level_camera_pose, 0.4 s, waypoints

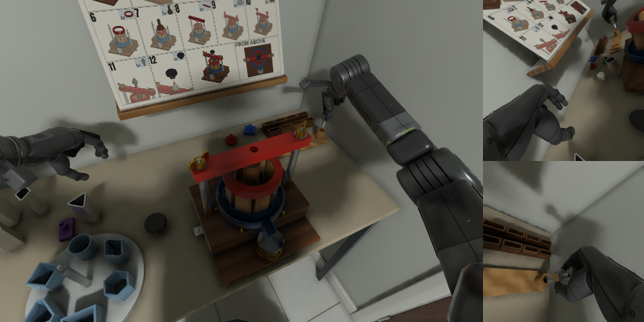R 295 462 634, 18 98 -1, 8 0 100, 12, tips 15 28 124, 15 65 125, 7 45 63, -10 41 56, -21 41 51. L -332 397 344, 10 97 24, -36 26 -90, 44, tips 15 -17 125, 23 -77 126, 6 -76 125, -10 -41 66, -21 -39 60. Base. Head -13 43. Camera 578, 1 74 67, 100 -2 0
R574616409518598499508500600012t500500500i500500500m500500500r500500500l500500500 L417599336510597524464526410044t500500500i500500500m500500500r500500500l500500500 B500500500 E500500

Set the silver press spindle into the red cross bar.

R570606405517598504479500598000t501514496i502487496r500502499l501500500
